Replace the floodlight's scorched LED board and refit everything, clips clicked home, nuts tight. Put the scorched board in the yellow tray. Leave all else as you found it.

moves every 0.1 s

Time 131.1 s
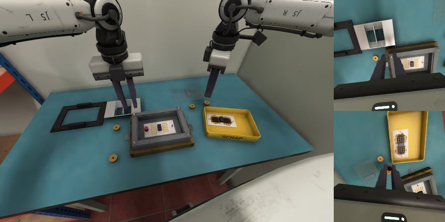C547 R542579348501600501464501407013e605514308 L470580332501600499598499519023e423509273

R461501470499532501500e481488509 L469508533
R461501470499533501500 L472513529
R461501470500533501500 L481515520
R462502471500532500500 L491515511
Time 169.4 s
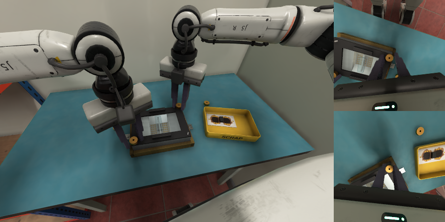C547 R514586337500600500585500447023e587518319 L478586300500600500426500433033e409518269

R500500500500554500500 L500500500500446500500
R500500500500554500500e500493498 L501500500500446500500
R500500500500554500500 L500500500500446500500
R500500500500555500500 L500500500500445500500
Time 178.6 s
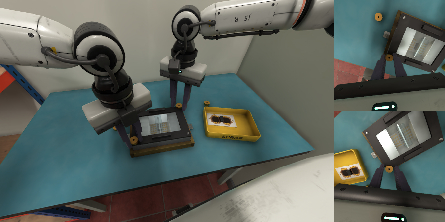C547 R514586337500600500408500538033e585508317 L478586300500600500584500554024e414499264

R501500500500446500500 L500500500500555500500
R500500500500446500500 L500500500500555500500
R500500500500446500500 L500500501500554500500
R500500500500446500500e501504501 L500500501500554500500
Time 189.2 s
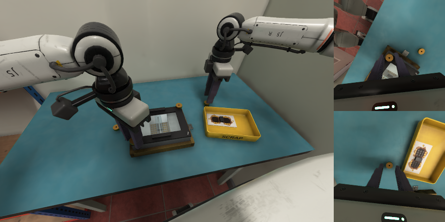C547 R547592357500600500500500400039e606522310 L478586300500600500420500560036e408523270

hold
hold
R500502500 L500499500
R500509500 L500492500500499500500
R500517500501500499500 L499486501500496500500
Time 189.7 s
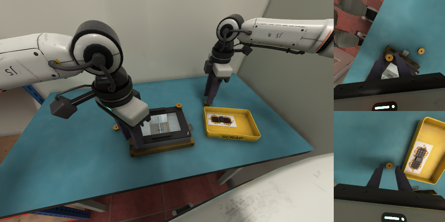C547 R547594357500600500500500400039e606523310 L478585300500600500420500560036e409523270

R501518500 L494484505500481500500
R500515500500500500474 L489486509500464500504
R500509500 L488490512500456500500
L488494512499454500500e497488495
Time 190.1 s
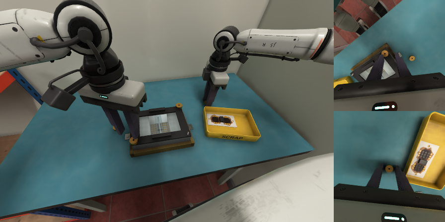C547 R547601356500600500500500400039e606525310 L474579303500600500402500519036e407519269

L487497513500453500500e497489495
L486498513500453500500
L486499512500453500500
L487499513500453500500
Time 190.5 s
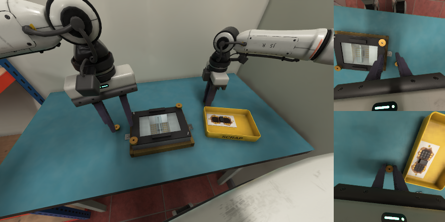C547 R547601356500600500500500400023e606525310 L468578309500600500414500449040e406516267

L487500513500454500500
L487501512500454500500
L487503512500453501500
L487505513500453501500e500495498
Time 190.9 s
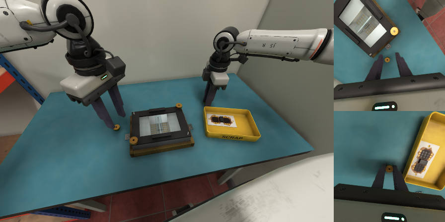C547 R547601356500600500500500400023e606525310 L463578314500600500459500409040e405514266

L487507513501453500500e499496498
L487510512501454500500e498499498
L487518512500456500500
L489525511500460500500
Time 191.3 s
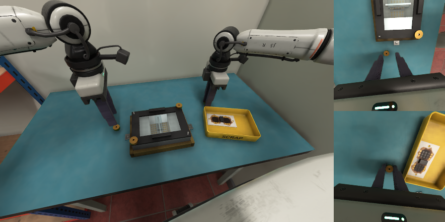C547 R547601357500600500500500400023e606525310 L457582319500600500529500404040e405514266

L492526507500473500500
L497521503501487500500
L499512501
hold
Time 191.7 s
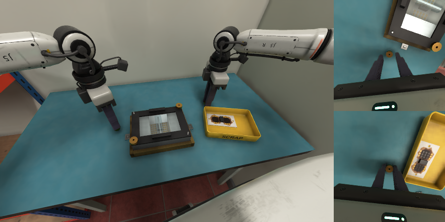C547 R547601356500600500500500400023e606525310 L454592322500600500560500420040e404518266

hold
hold
R500491500500499500500 L500509500
R500480499500498500500 L500518500
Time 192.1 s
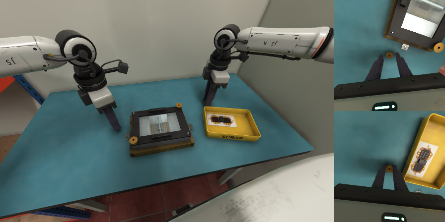C547 R547598357500600500501500400023e606524310 L454595322500600500559500419040e404519266

R497468495500492500500 L500519499
R493461490500484500500e500486497 L500514500500500500474
R489463483500472500500e498485498 L500508500
R485470477499461500500e497488499
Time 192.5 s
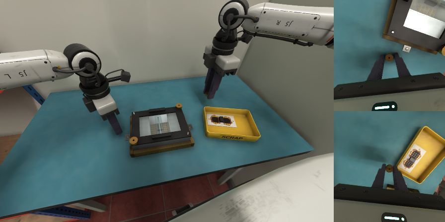C547 R544583351500600501533501406023e606520309 L454601322500600500559500419025e404522267

R484480474499455499500
R483488473500454500500
R483495472499454500500
R483499472499454500500
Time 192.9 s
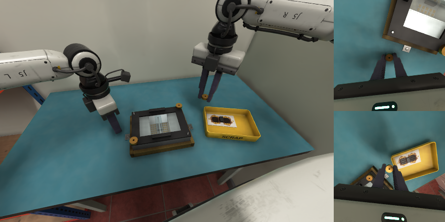C547 R536578339500600500587500450023e605518309 L454601322500600500559500419024e404522267

R482500473499454500500e495497503 L500500500
R483500473499454500500e494495503
R483500473500454500500
R482500473500454500500
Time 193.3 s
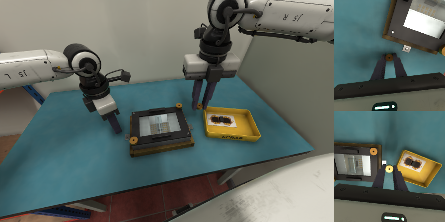C547 R529578327500600501598500518023e602517311 L454601322500600500559500419024e404522267

R483501473499454500500
R483501473499454500500e487498507
R483501473499453500500e486496507
R483500473500455500500e485498508
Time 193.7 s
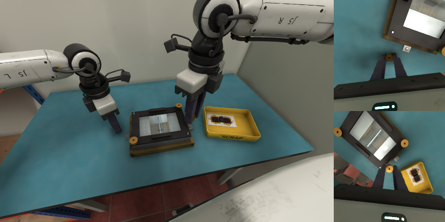C547 R521578315500600500563499578023e597516314 L454601322500600500559500419024e404522267

R485500477500461500500e486498507
R488500482499469500500e488499506
R494500490499482500500e494499503
hold
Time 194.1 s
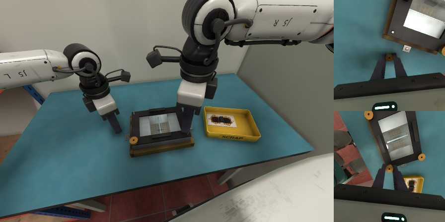C547 R517578308501600500529500596023e591515316 L454601322500600500559500419024e404522267

R500500500
hold
R500501500 L500498500
R504507499 L500489500500499500500
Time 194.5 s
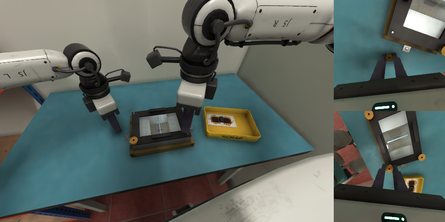C547 R517579308500600500529500596023e591515316 L454600322500600500559500420024e404522267

R508512498 L501478501500496500500
R506513498 L504466502500486500500
R502512499 L507459502499474500500
R501510500 L509464503499463500500
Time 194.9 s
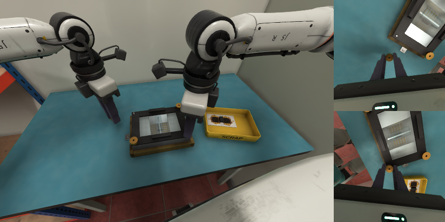C547 R519585308501600500529500596023e594518316 L456585323500600500580500440024e406515266

R500508500 L511475504500455501500e515479502
R500505500 L512484505500451501500e516483503
L513490505500450500500e515487503
L512495505500450500500e514490503
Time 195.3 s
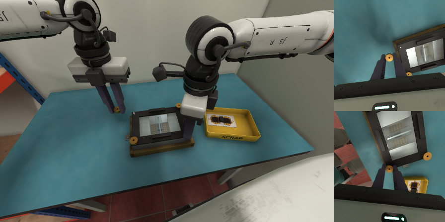C547 R519586308500600500529500596023e594519317 L462578325500600499600500510024e412508268

L512497506500449500500e514491503
L512499506501449500500e514491503
L512500505501450500500
L512500505500450500500
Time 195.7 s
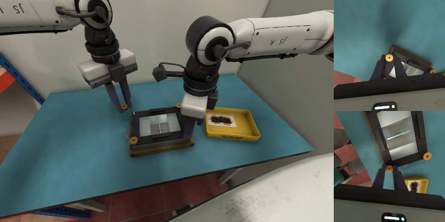C547 R519586308500600500529500596023e594519317 L467578327500600500565500576024e419504269

L513500505500450500500
L512501505500450500500
L512500505500450500500
L511500504500453500500
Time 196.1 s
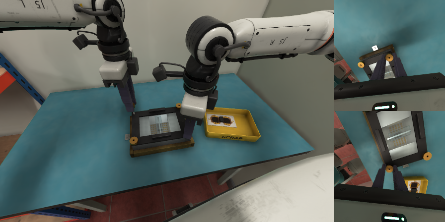C547 R519586308500600500529500596023e594519317 L472578329500600500495500600024e426501271

L509500504500460500500
L506500503500477500500
L502500501500492500500
L500500500
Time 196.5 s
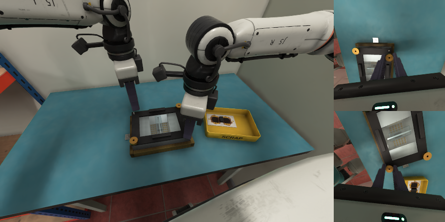C547 R519586308500600500529500596023e594519317 L475578330500600500465500594024e430500271

hold
L499501500
L496507498
L492513497
L494514498
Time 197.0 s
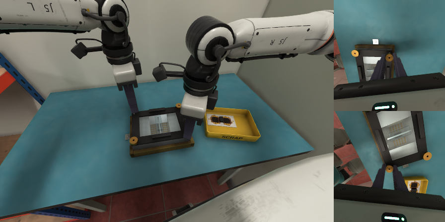C547 R519586308500600500529500596023e594519317 L473580330500600500466500594024e428500271

L498512500
L500510500
R500502500500500500500 L500508500
L500505500
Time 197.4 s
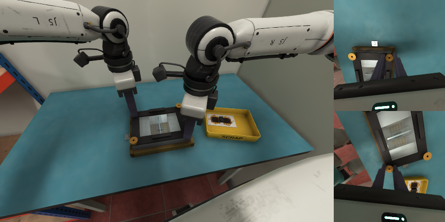C547 R519586308500600500529500596023e594519317 L472586329500600500466500594024e427502272

hold
hold
L500501500500523500500
L500501500500546500500
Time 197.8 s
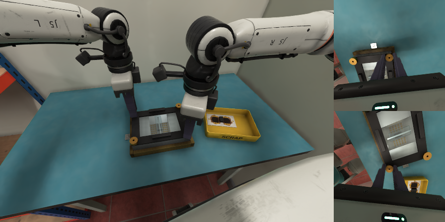C547 R519586308500600500529500596023e594519317 L472586329500600500479500598024e426503272

L500501500500554500500
L500501501500554500500e496508502
L500501501500554500500
L500501501500555500500
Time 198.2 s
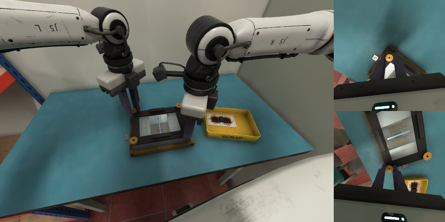C547 R519586308500600500529500596023e594519317 L472586329500600500565500576024e424507273

L500501501500555500500
L500501501500555500500
L500501501500555500500
L500501501500555500500
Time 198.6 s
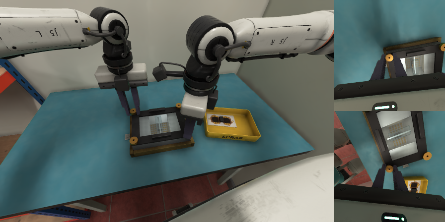C547 R519586308500600500529500596023e594519317 L472586329500600500600500504024e422511274

L501501501500555500500
L501501501500555500500
L501501501500555500500
L501501501500555500500e500505502
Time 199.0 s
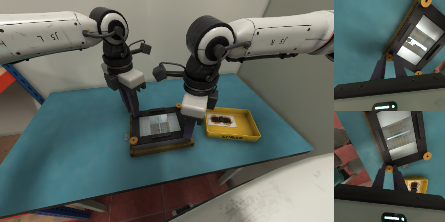C547 R519586308500600500529500596023e594519317 L472586329500600500577500436024e421515274

L501501501500554500500
L501501501500554500500
L501500501500555500500
L501500501500555500500
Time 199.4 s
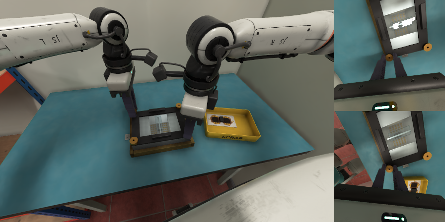C547 R519586308500600500529500596023e594519317 L472586329500600500496500400024e420517275

L501500501500555500500
L501500500499555500500
L501500500499555500500
L501500500500555500500
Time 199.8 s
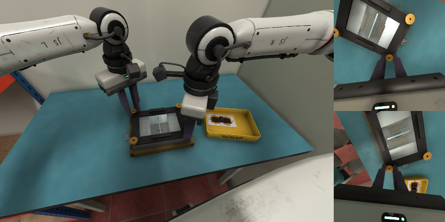C547 R519586308500600500529500596023e594519317 L472586329500600500423500436024e419520275

L501500500500555500500
L501500500499554500500e502501501
L501500500499554500500
L501500500500551500510
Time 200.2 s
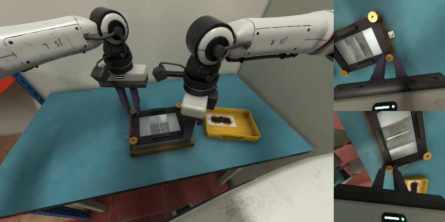C547 R519586308500600500529500596023e594519317 L472586329500600500401500512024e420522276

L501500500500534500500
R500502500500504500500 L500500500500511500500
R500502500500523500500 L500500500500481500500
R500502500500543500500e501496499 L500500500500457500500
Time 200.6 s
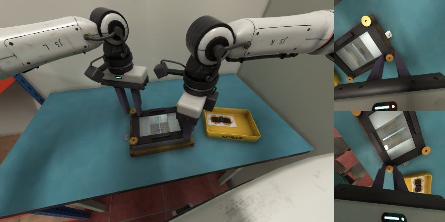C547 R519586308500600500551500586023e594519317 L472586329500600500401500511034e419522276

R500502500500553500500 L500500500500447500500
R500501500500555500500e501493498 L500500500500446500500
R500501500500555500500 L500500500500446500500
R500501500500555500500 L500500500500445500500
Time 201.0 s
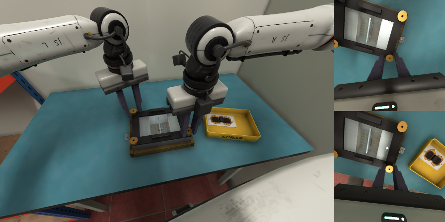C547 R519586308500600500598500521023e594516316 L472586329500600500424500434034e420521276

R500501500500555500500e501494498 L500500501500445500500
R500501500500555500500 L500500501500446500500
R500501500500555500500e501492497 L500500500500446500500e501492498
R500501500500554500500 L500501500500446500500
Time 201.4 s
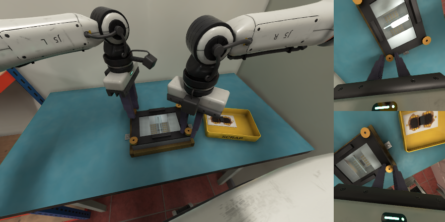C547 R519586308500600500587500451023e594513315 L472586329500600500487500401034e420518275

R500501500500554500500 L500500500500446500500
R500501500500555500500e500492497 L500500500500445500500
R500501500501555500500 L500500500500445500500
R500501500501554500500 L500500500500446500500
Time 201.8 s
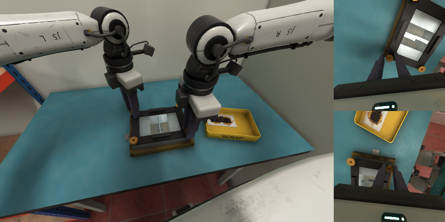C547 R519586308500600500512500401023e594510314 L472586329500600499572500431034e421515275

R500501500500554500500e499491497 L500500500500446500500
R500501500500554500500 L500500500500446500500
R500501500500555500500 L500500500501446500500e503489498
R500500500500555500500 L500500500501446500500
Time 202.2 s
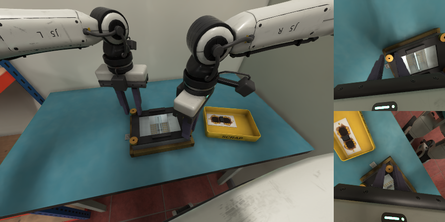C547 R519586308500600500435500424023e593507312 L472586329500600500600500506034e422512274

R500500500500554500500 L500500500500446500500
R500500500500554500500e498489496 L500500500499446500500
R500500500500554500500 L500500500500445500500
R500500500500554500500 L500500500500445500500
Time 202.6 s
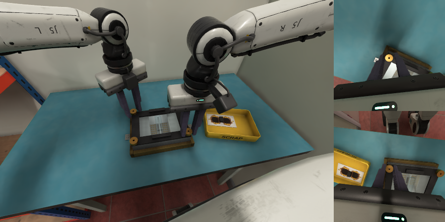C547 R519586308500600500400500495023e593503311 L472586329500600500563500578034e423508273

R500500500500555500500e497489495 L500500500500446500500
R500500500500555500500 L500500500500446501500
R500500500500554500500 L500500499500446500500
R500500500500551500510 L500500500500449500480
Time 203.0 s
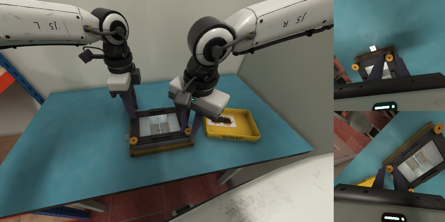C547 R519586308500600500429500570023e592499309 L472586329500600500487500599034e425504272

R500500500500534500500 L500500500500467500500
R500500500500514500500e498494497 L500500501500486500500
hold
R500500500500501500500 L500500500500499500500
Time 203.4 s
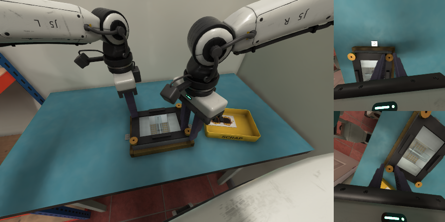C547 R519586308500600500446500584033e591496308 L472586329500600500466500594024e426503272

R500500500
hold
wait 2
R500500500500477500500 L500500500500523500500
R500500500500454500500 L500500500500546500500
